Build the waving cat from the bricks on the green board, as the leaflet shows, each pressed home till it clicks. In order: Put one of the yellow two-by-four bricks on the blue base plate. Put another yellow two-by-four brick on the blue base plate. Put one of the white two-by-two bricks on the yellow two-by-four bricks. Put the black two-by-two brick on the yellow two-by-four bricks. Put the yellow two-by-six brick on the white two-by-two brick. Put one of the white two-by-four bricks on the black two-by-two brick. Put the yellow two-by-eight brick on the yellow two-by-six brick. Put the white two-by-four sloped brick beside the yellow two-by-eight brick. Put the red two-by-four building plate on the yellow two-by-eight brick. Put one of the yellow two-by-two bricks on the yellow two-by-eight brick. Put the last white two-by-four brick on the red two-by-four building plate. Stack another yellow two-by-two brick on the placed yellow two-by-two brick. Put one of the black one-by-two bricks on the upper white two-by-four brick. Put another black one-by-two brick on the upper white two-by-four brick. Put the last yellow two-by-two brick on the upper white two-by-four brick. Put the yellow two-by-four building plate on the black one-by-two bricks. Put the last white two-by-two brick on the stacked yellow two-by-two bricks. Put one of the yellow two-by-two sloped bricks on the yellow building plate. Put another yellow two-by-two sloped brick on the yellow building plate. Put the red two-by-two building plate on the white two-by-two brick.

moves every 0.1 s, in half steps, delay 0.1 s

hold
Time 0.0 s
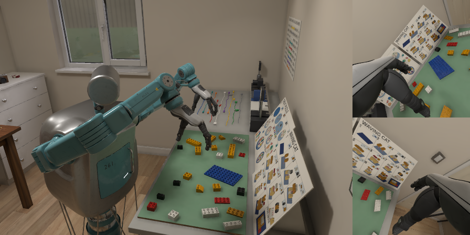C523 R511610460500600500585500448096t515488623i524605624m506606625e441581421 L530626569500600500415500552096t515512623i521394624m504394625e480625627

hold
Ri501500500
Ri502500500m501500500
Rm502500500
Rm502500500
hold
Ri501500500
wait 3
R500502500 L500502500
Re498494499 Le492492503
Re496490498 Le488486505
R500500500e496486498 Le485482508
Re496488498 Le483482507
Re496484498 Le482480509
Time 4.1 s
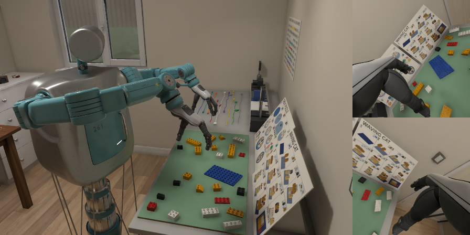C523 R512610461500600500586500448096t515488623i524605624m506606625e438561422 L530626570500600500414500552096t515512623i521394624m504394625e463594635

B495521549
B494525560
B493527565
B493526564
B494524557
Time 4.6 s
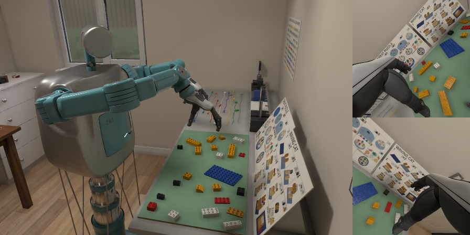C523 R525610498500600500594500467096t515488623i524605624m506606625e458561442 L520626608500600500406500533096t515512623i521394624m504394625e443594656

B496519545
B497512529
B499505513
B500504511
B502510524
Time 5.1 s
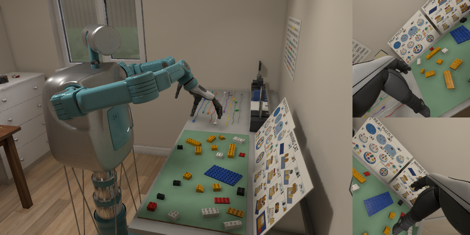C523 R529610521500600500598500479096t515488623i524605624m506606625e471560460 L510626630500600499402500521096t515512623i521394624m504394625e425594670

B502518542
B502524555
B502527563
B503527564
B503525560
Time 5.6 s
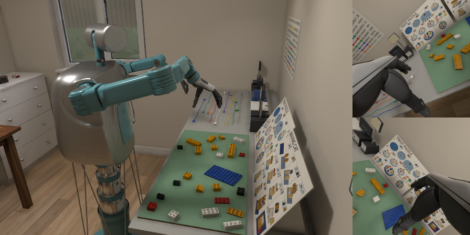C523 R533610556500600500600500497096t515488623i524605624m506606625e486561482 L495626659500600500400500503096t515512623i521394624m504394625e407594682

B502521550
B501515535
B501507517
B501504510
B503507519
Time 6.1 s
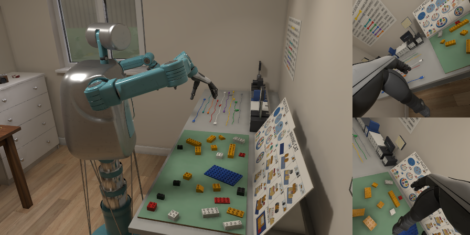C523 R532610582500600500599500511096t515488623i524605624m506606625e497560506 L480626680500600499401500489096t515512623i521394624m504394625e387594690

B507513536
B509519552
B510524562
B511525566
B511524563
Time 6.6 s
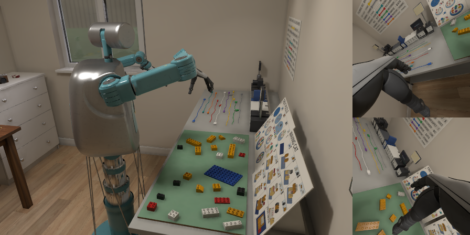C523 R529610613500600500596500528096t515488623i524605624m506606625e506561528 L461626700500600500404500472096t515512623i521394624m504394625e370594694

B509521555
B507516543
B504509526
B502503509
hold
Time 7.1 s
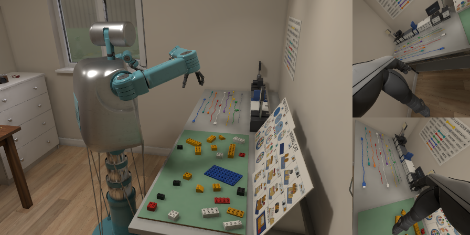C523 R521610641500600500590500543096t515488623i524605624m506606625e513560557 L440626717501600500410500457096t515512623i521394624m504394625e348594696

hold
hold
hold
R501512489500502500500t500503501i500493501m500496500
R503528475500506500500t500509501i500487501m500491500
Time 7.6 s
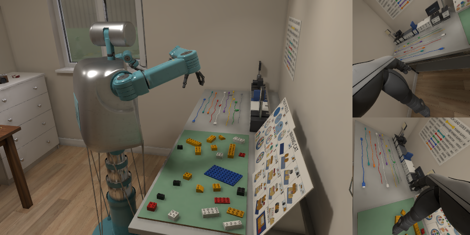C523 R521611640500600500591500542096t515488623i524604625m506606625e513561557 L441626716500600500410500457096t515512623i521394624m504394625e349594696

R503550457500510500500t500511501i500486501m500488500
R502568445500514500500t500512500i500489500m500488500
R504580433500518500500t500511500i500489500m500488500
R505586427500518500500t500512500i500489500m500488500e519538456
R504590424500518500500t500513500i500490500m500488500e516538459
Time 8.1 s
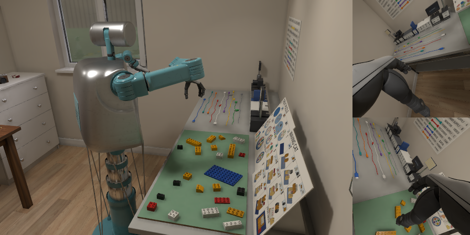C523 R522626627501600500595499532067t515504624i524585626m506589625e517567550 L441626716500600500410500457096t515512623i521394624m504394625e349594696

R502592423499518502500t500510500i500495500m500495500e513542460
R502592423499520502500t500504500i500497500m500495500e511546459
R504590424500520500500t500503500m500497500e508548460
R505590425498518499500t500504499i500496499m500496499e506548461
R504590424498518499500t500501500i500500499m500498500e503552457
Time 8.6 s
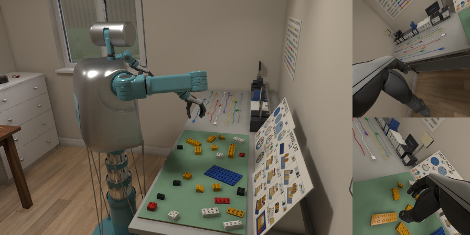C523 R523650607500600501599500515047t515516624i524577626m506578625e521578538 L441626716500600500410500457096t515512623i521394624m504394625e349594696

R504590424500518500500i500501500e499552455
R503590426500518500500e497548461
R505584431500518500500
R503572439499516502500
R502554454500512500500
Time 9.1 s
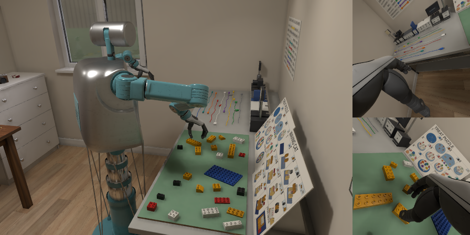C523 R524673588500600500600500499046t515516624i524577625m506577625e521591527 L441626716500600500410500457096t515512623i521394624m504394625e349594696

R501536470500508500500
R501518485
hold
R500500500
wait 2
R500514500
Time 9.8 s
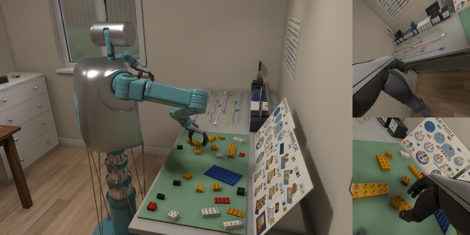C523 R524679583500600500600500495046t515516624i524577625m506577625e519596523 L441626716500600500410500457096t515512623i521394624m504394625e349594696

R503530499
R503536499e497516512
R501532498t500503500i500497500m500497500
R500520500t500505500i500495500m500495500
R500510500t500505500i500495500m500495500
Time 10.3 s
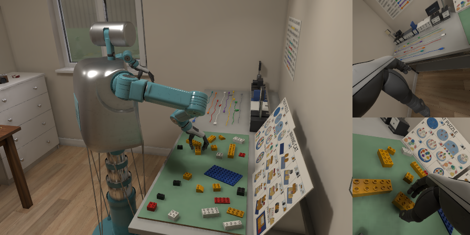C523 R525686582500600500600500495043t515517624i524576625m506575625e519600525 L441626716500600500410500457096t515512623i521394624m504394625e349594696

Rt500505500i500495500m500495500
Rt500504500i500495500m500495500
Rt500504500i500495500m500495500
Rt500504500i500495500m500495500
Rt499500500i500495500m500495500
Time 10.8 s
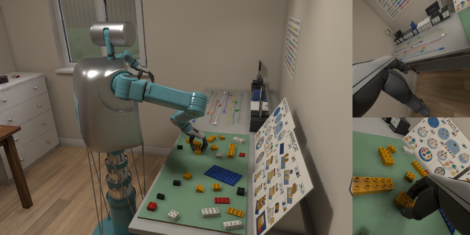C523 R525687583500600500600500495030t515523625i524569625m506568625e518600525 L441626716500600500410500457096t515512623i521394624m504394625e349594696

R500498500t500505499i499498499m500498499
R498484499t501517496i499494498m500494497
R501470498498502499500t503527491i498490496m500490495
R505468489498504499500t503528491i499488496m500488495
R508474475500508500500i498486496m499487495
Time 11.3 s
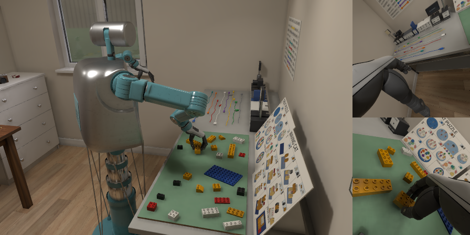C523 R525684582500600500600500494026t515525624i524567625m506567625e519599524 L441626716500600500410500457096t515512623i521394624m504394625e349594696

R516482448500518500500m499486495e500484460
R526488424500528500500t502526491e496484445
R534494403500536500500m500487495e490486429
R535498390500540500500e483488421
R537500387500542500500e479486421
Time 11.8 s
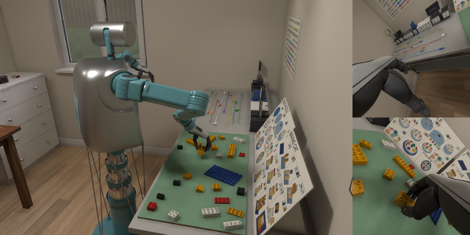C523 R530679567500600500597500476025t516526624i523567625m506566625e518594512 L441626716500600500410500457096t515512623i521394624m504394625e349594696

R539500388500540500500e474488425
R535500395498538499500e474488434
R531500404498534499500e476488444
R524502427500526500500
R517508451500518500500
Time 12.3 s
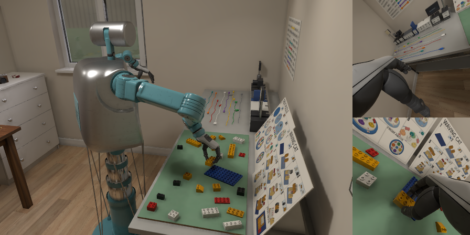C523 R540679537500600500581500442025t516526624i523567625m506566625e511591491 L441626716500600500410500457096t515512623i521394624m504394625e349594696

R509516478500510500500
R503522493
R500516500498500499500
hold
hold
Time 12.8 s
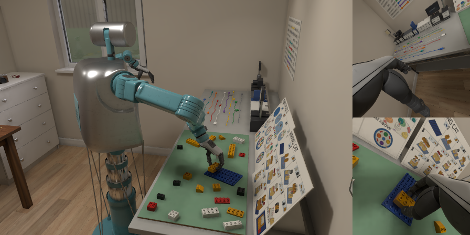C523 R541683533500600500577500437025t516526624i523567625m506566625e510592491 L441626716500600500410500457096t515512623i521394624m504394625e349594696

hold
R502500501500496500500
R504500500500494500500
R504502500
R503502499
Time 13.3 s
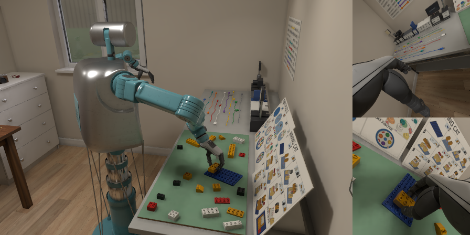C523 R542683533500600499579499439025t516526624i523567625m506566625e510592491 L441626716500600500410500457096t515512623i521394624m504394625e349594696

R500504500
R500506500
R500506500
R500506500
R500510500
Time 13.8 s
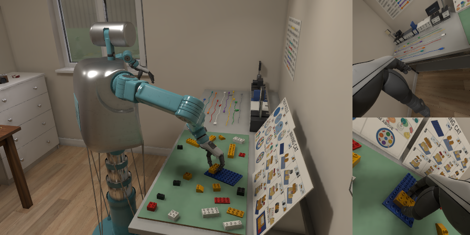C523 R542684533500600499579499439025t516526624i523567625m506566625e510593491 L441626716500600500410500457096t515512623i521394624m504394625e349594696

R500512500
R500520500
R500528500
R498528499
hold
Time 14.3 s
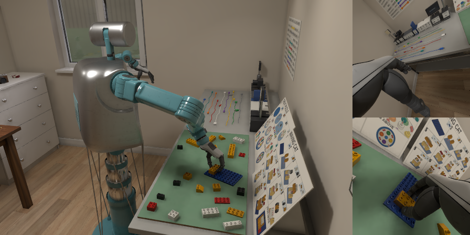C523 R542686533501600499579499439025t515525624i523566625m506566624e511594492 L440626716500600500410500457096t515512623i521394624m504394625e349594696

R498512499
R498502499
R498502499e502494501
hold
hold
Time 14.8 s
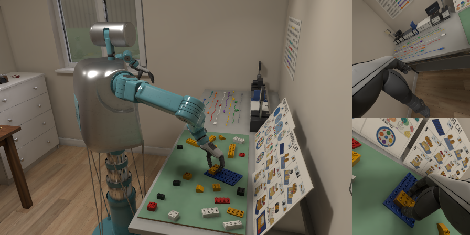C523 R542685533501600500579499439025t515525624i523566625m506566625e511594492 L441626716500600500410500457096t515512623i521394624m504394625e349594696

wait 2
R499500502t501514497i500493499m500494498
Rt500501500i500499500m500499500
R500500500t500499500i500501500m500501500
Rt500499500i499502500m500501500
Rt500498500i500502500m500502500
R500496500t500498500i500502500m500503500
R500484500t500495500i500505500m500507500
R499472502500498500500t500496500i500505500
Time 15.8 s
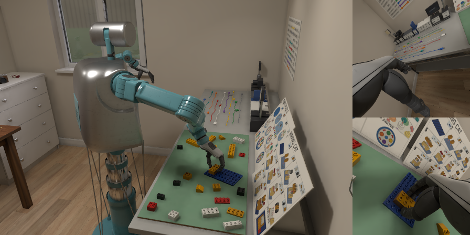C523 R542685533500600499579499439032t515522624i523569626m507569625e511593492 L441626716500600500410500457096t515512623i521394624m504394625e349594696

R500474509500494500500m500504500
R501482521500488500500i500502500
R504490542500478500500t500494500i500507500m500506500
R505492567500464500500t500489500i500512500m500512500
R505494587500452500500t500484500i501516500m500516500e521494539
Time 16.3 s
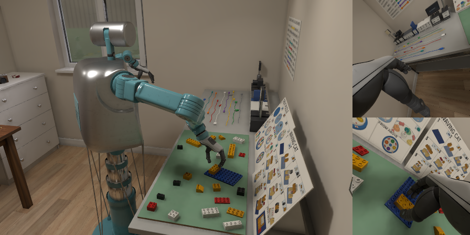C523 R542680537500600500584499446043t515517624i523576626m507576625e511591491 L441626716500600500410500457096t515512623i521394624m504394625e349594696

R506496598502444501500t500487500i500513500m500513500e524492547
R507496604502442501500
R507496604500442500500t500496500
R507496604500442500500i500501500
R507496605500442500500e517492553
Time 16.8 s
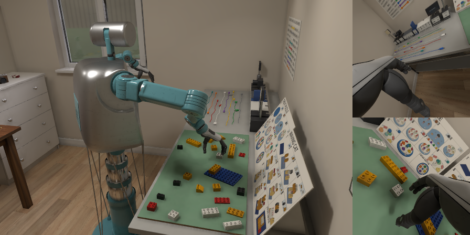C523 R544679562500600500600500491077t515501624i523593626m507593626e516590503 L441626716500600500410500457096t515512623i521394624m504394625e349594696

R507496605502442501500e516490559
R507496604502442501500e514488558
R506498603502442501500e511490559
R507496604503442499500e509488564
R507496601501442498500e505496563
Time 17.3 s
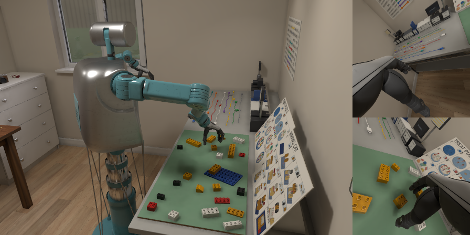C523 R546678589500600500590501543078t515500624i523593626m507593626e520588518 L441626716500600500410500457096t515512623i521394624m504394625e349594696

R506496597500446500500e502502561
R505500582502454501500
R505502567502462501500
R504506546501474498500e495504542
R502508532501482498500e496512527
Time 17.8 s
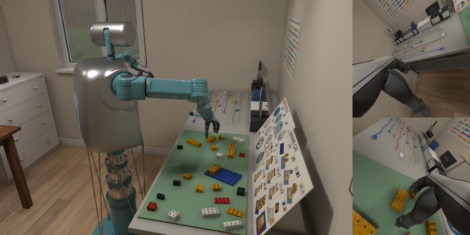C523 R547678612499600500563501578078t515500624i523593626m507593626e521587535 L441626716500600500410500457096t515512623i521394624m504394625e349594696

R499508515e497512510
hold
hold
hold
hold
R501516498
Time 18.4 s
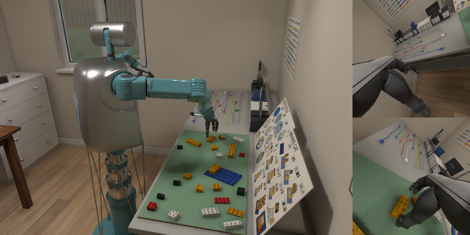C523 R547679617500600500556500583078t515500624i523593626m507593626e520589539 L441626716500600500410500457096t515512623i521394624m504394625e349594696

R501532498
R501540498500498500500
R503534499t500503500i500499500m500497500
R502522501500500500500t500505500i500497500m500495500
R500510500t500505500
